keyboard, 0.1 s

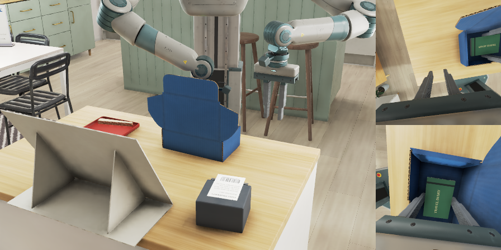R 33 653 1352, -3 100 -5, -49 -6 -87, 84. L 265 533 1293, 0 100 0, -87 0 49, 34. Base. Camera 674, -1 40 92, 100 2 0

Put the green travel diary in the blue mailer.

R> z15
